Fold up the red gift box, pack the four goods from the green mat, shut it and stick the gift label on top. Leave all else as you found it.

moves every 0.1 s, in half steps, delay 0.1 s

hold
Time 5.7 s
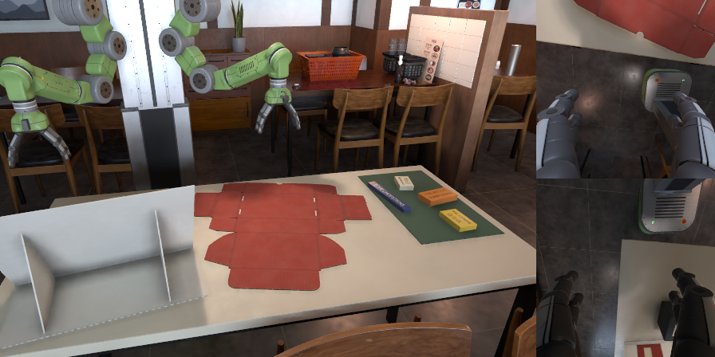C526 R323614520500600500596500529126t518426647i518574647m482574647r482426647e344577590 L506614593500600500405500470126t518574647i518426647m482426647r482574647e438575620

L500500502
hold
hold
R498498502
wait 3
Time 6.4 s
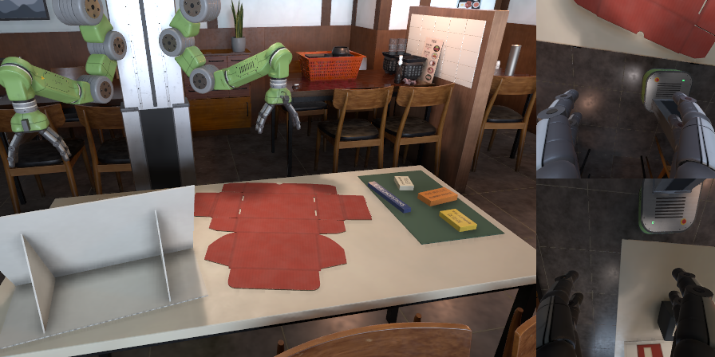C526 R323614520500600500596500529126t518426647i518574647m482574647r482426647e344577590 L507614593500600500405500470126t518574647i518426647m482426647r482574647e438575620

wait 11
B500502499
B499507498
B498514495
B497521492
B497528490
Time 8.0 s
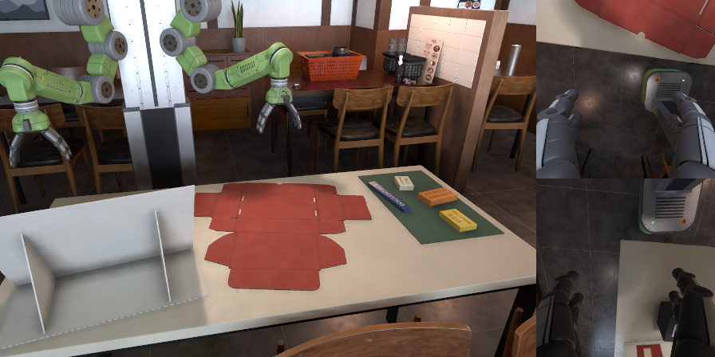C526 R324615521501600500596499529126t518426647i518574647m482574647r482426647e346577591 L508614593500600500404500471126t518574647i518426647m482426647r482574647e441575620

B496534488
B495540485
B494545483
B494551481
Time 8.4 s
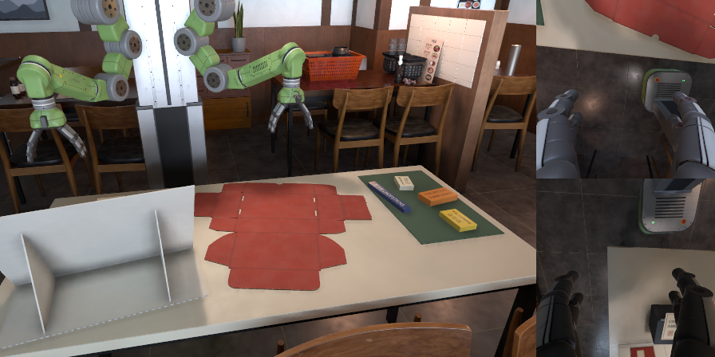C526 R334614530500600500597500525126t518426647i518574647m482574647r482426647e358577598 L520614595500600500403500474126t518574647i518426647m482426647r482574647e453575624

B494555480
L502500502 B494559479
B493562478
B493564476
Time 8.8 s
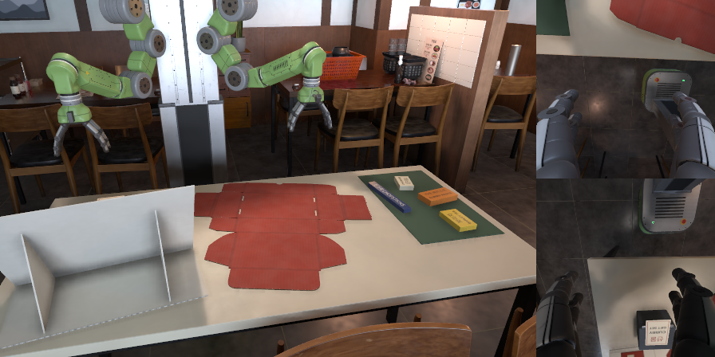C526 R349614542500600500598500520126t518426647i518574647m482574647r482426647e377577609 L539614596500600500402500480126t518574647i518426647m482426647r482574647e474575629

B493566475
B493567475
B492567476
B492566476
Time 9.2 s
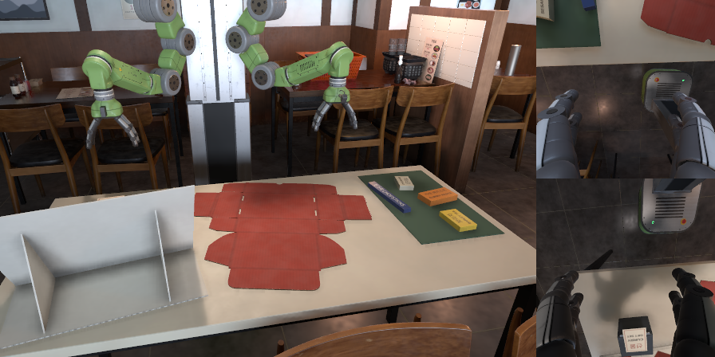C526 R367614554500600500599500513126t518426647i518574647m482574647r482426647e402577620 L560614596500600500401500486126t518574647i518426647m482426647r482574647e500575633

B493565476
B493563477
B493560478
B493556479
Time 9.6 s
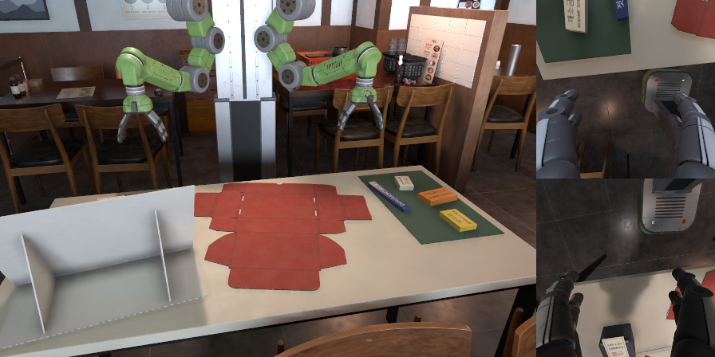C526 R391614568500600500600500506126t518426647i518574647m482574647r482426647e427577630 L586614594500600500400500494126t518574647i518426647m482426647r482574647e526575636

B494553480
B495548483
B495543485
B496537487
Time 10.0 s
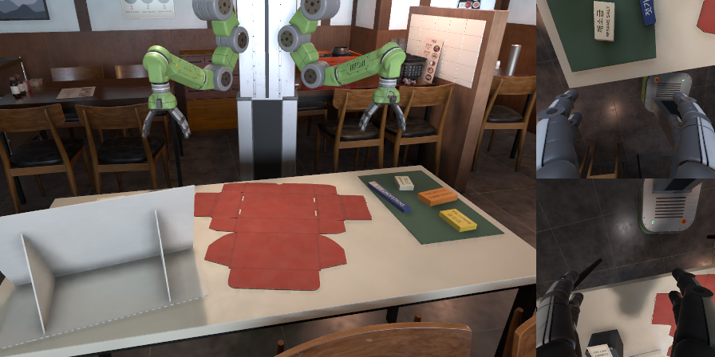C526 R407614576500600500600500500126t518426647i518574647m482574647r482426647e449577636 L603614592500600500400500499126t518574647i518426647m482426647r482574647e547575637

R496502501 B496530488
B497524491
B498517494
B499510496
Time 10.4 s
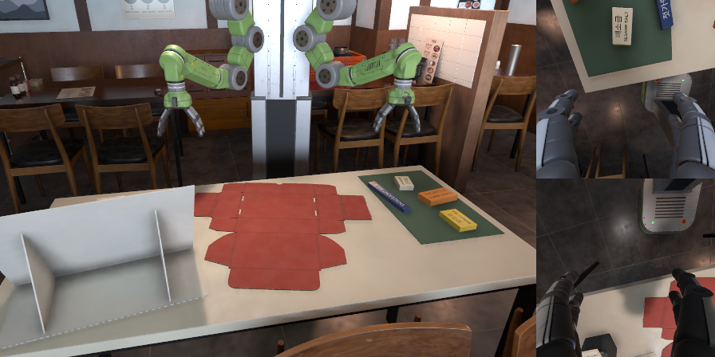C526 R419614581500600500600500496126t518426647i518574647m482574647r482426647e461577640 L617615590500600500400500503126t518574647i518426647m482426647r482574647e560575637

hold
hold
hold
hold
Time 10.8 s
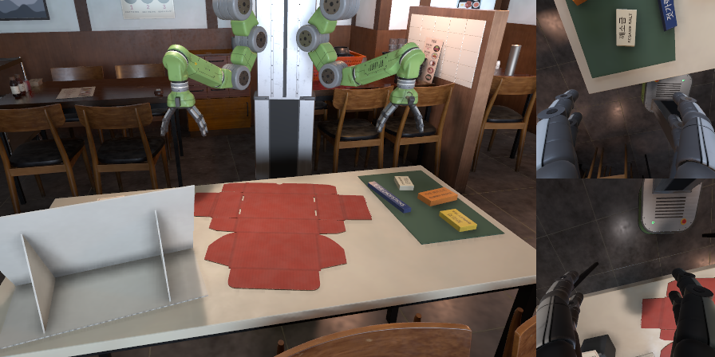C526 R421614582500600500600500496126t518426647i518574647m482574647r482426647e464577640 L618614589500600500400500504126t518574647i518426647m482426647r482574647e562575637

hold
hold
R510500486t500504500i500496500m500496500r500504500 L493492471498524502500t500496500i500504500m500504500r500496500
R515502469t500509500i500491500m500491500r500509500e492496487 L480484441497550505500t500490500i500510500m500510500r500490500e510494490
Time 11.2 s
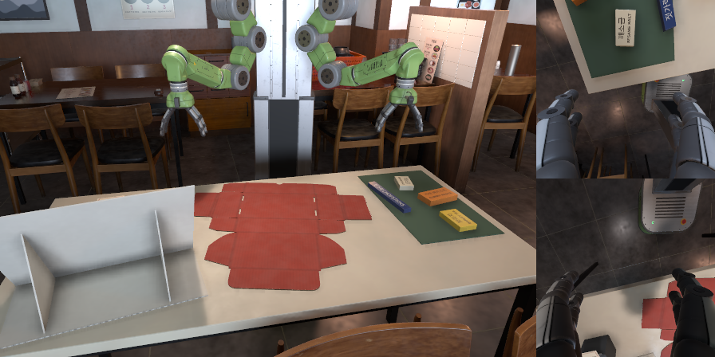C526 R421614582500600500600500496126t518426647i518574647m482574647r482426647e464577640 L618614589500600500400500504126t518574647i518426647m482426647r482574647e562575637

R518504462t500512500i500489500m500489500r500512500 L475480425495562505500t500488500i500512500m500512500r500488500
R518504462t500510500i500489500m500489500r500511500 L475480423495562505500t500490500i500511500m500511500r500489500
R518504462t500507500i500489500m500489500r500511500 L475480425495560505500t500493500i500511500m500511500r500489500
R518502462t500506500i500489500m500489500r500511500 L475480427495560505500t500494500i500511500m500511500r500489500
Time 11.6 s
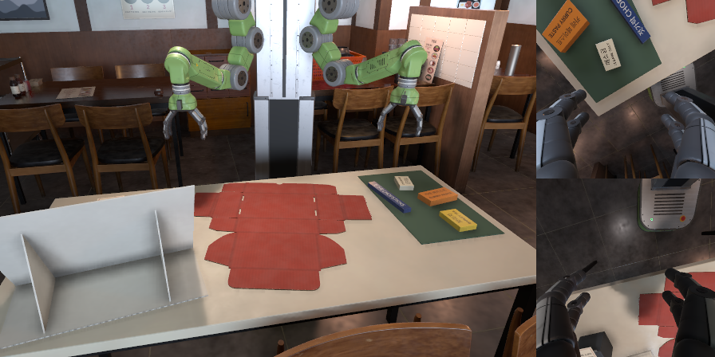C526 R424615575500600500600500496108t518438647i518562647m482562647r482438647e462577637 L613611575496600498410498543108t518562647i518438647m482438647r482562647e567572631

R520502464t500505500i500489500m500489500r500511500 L477478427495562505500t500495500i500511500m500511500r500489500
R520504464t500506500i500489500m500489500r500511500 L477478427495562505500t500494500i500511500m500511500r500489500
R518502464t500507500i500489496m500489496r500511496 L476480429495560505500t500493499i500511495m500511495r500489495
R519502466t500508500i500489492m500489492r500511492 L476480429495560505500t500492500i500511491m500511491r500489491
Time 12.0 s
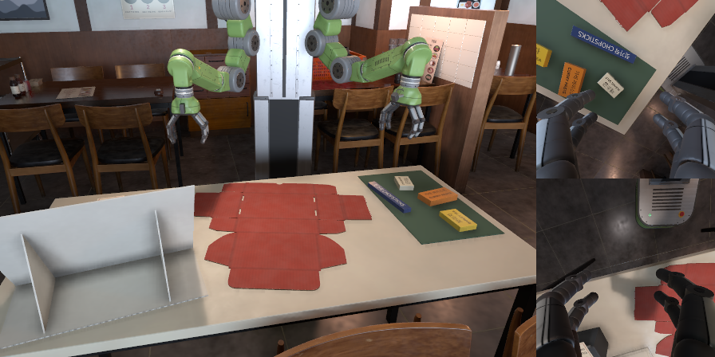C526 R429616566500600500600500496088t518445647i518549647m482549647r482451647e460578632 L608607559492600498437496578088t518555647i518451647m482451647r482549647e573567621

R521502468t500508500i500488486m500488486r500512486 L474480431495560505500t500492500i500512486m500512486r500488486
R522502472t500509496i500489487m500489487r500511487 L471482436495560505500t500491496i500512488m500512488r500488488
R524500474t500509492i500489491m500489491r500510491 L467490447493560505500t500491492i500511492m500511492r500489492
R524500476500500498500t500509489i500497496m500497496r500503496 L461496460491562506500t500491490i500503497m500503497r500497497
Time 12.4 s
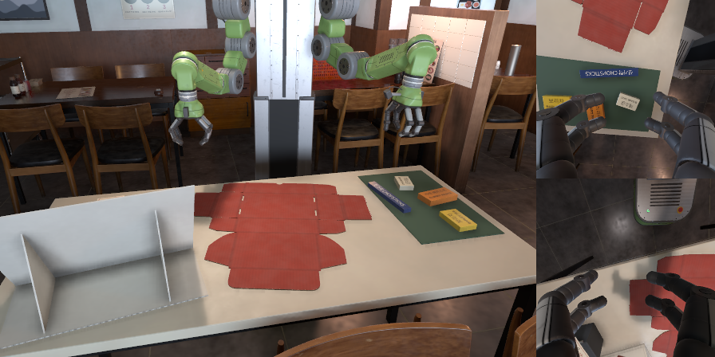C526 R433617559500600500600500496062t518455646i518533634m482533634r482467634e459579627 L603603544488599500477497597061t518544646i518467634m482467634r482533634e576561610

R525500478499500494500t500511487i500497499m500497499r500502499 L455502475490560504500t500488488i500502499m500502499r500498499
R525500482499500492500t500510491i500497500m500497500r500503500 L449508486490560504500t500489491i500502500m500502500r500498500
R528500483499500492500t500509495i500497500m500497500 L445514497488560502500t500492495i500501500m500501500r500499500
R530500485499500492500t500501503i500494498m500494498r500507498 L442518504488560502500t500501503i500508497m500508497r500492497
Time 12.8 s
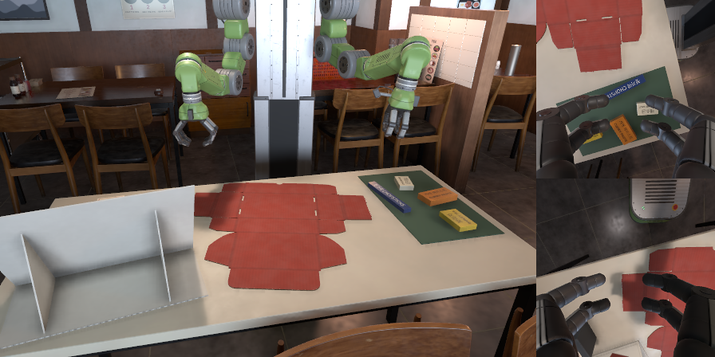C526 R438617554503600500600497495043t518469632i518528631m482528631r482472631e459579623 L593604537485599501522503598042t518530633i518472631m482472631r482528631e575560607

R530500487499500492500t500494503i500499500m500499500r500501500 L441518508489560504500t500507503i500501500m500501500r500499500
R531500489499500492500t500499499 L441518508489558504500t500500498
R533498488499500492500t500500497i500497499m500497499r500503499 L442520506489558504500t500497496i500498501m500498501
R534498488499500492500t500509496i500488495m500488495r500512495 L440522506490560504500t500496497
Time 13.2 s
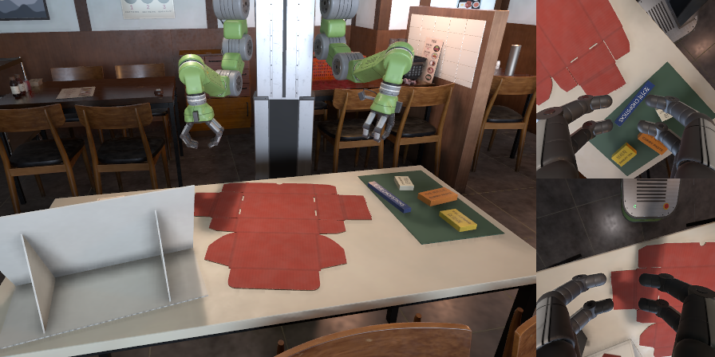C526 R445617550508600500600492496041t518468634i518525630m482525630r482475630e459579621 L581608538483599499561511579041t518532634i518475630m482475630r482525630e570563611

R533498488499500492500t500502499i500501500m500501500r500499500 L440520506490560502500t500497499
R532498486499500492500t500503499r500496501 L440520506488560502500
R531500489499500492500r500492503 L442518506489560504500t500498500
R531500491498500490500t500501500 L442520508490560504500
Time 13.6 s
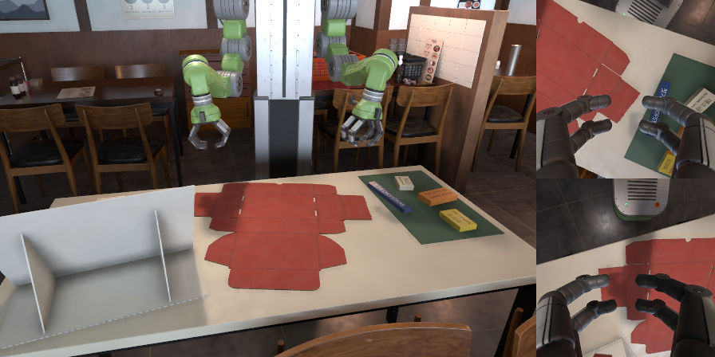C526 R452617547514599499599486496032t518473630i518522629m482522629r482478629e459580619 L568612539482598499588517544037t518527630i518474631m482474631r482526631e567565614

R531498491499500492500 L444518507490556504500
R527498491501500494500 L452516506492548501500
R517498493499500496500 L466510504494532501500
R510500498499500496500 L482506503496518503500
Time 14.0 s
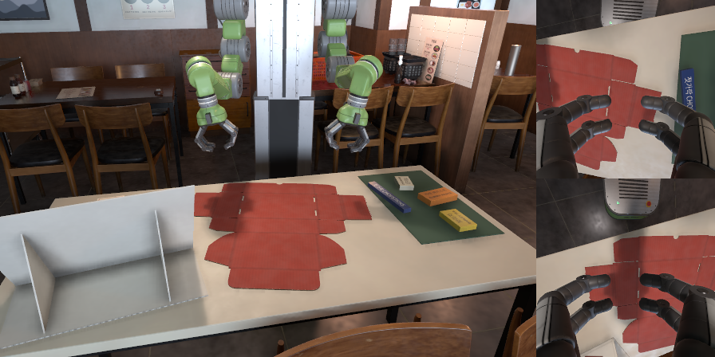C526 R459617545519598499598481496035t518474630i518525630m482525630r482474631e460581617 L556616540480598501598520504036t518526630i518474631m482474631r482526631e564566615

L492502503498508502500
hold
R500498502 L500498502
hold
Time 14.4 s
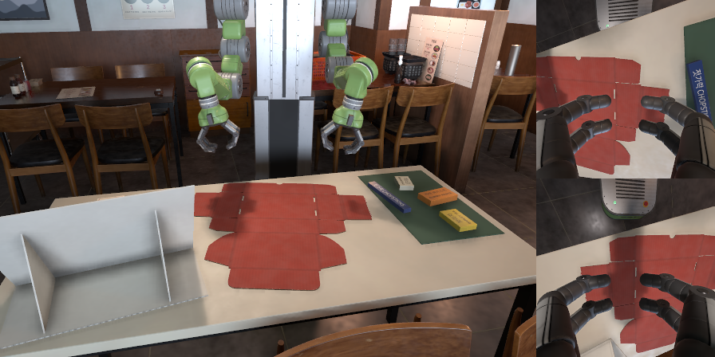C526 R460617544521598499598479496035t518474630i518525630m482525630r482474631e460581617 L554617540479598501598521495036t518526630i518474631m482474631r482526631e564567616

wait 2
L500498502
R499498504e502468510 Le499480504
Re502466510 L501498504
R501496504
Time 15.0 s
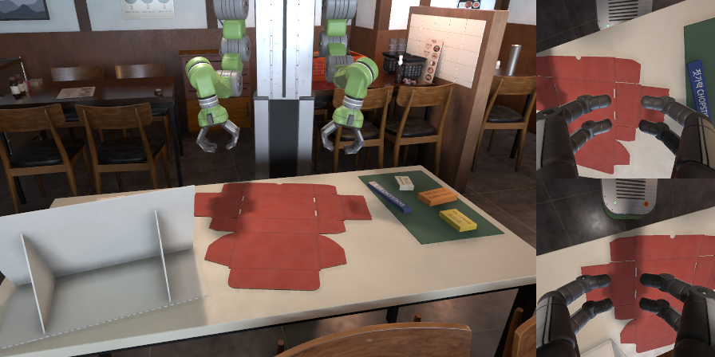C526 R460617544521598499598479496035t518474630i518525630m482525630r482474631e460579618 L554617540479598501598521495036t518526630i518474631m482474631r482526631e564566616

hold
hold
R500504500 L500502500e500494500
R500514502e500512498 L500512500e500502500
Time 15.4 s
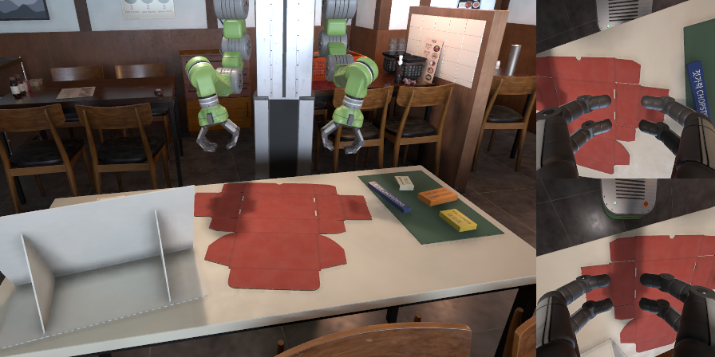C526 R460617544521598499598479496035t518474630i518525630m482525630r482474631e460577618 L554617540479598501598521495036t518526630i518474631m482474631r482526631e564565616

R500526502e500524500 L500526502e500518500
R500532502e500530498 L501534504e500530500
R500528502e500530498 L501528504e500530500
R500528502e500530498 L500530502e500530500
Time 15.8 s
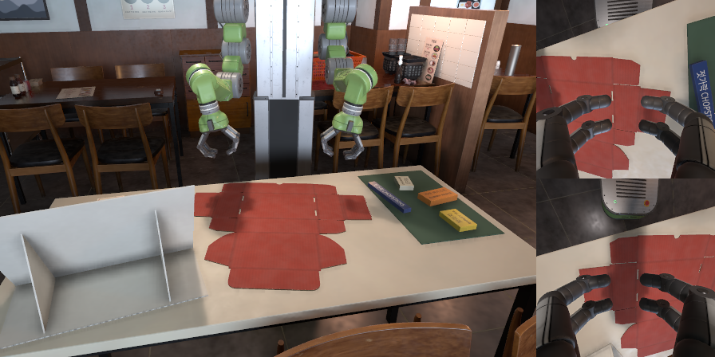C526 R460623544521598499598479496035t518474630i518525630m482525630r482474631e460581618 L554623540479598501598521495036t518526630i518474631m482474631r482526631e564568616

R500528502e500530498 L500528502e500530498
R500530502e500530498 L500528502e500530498
R500526502e500528498 L500526502e500530498
R500526502e500528498 L500526502e500528498
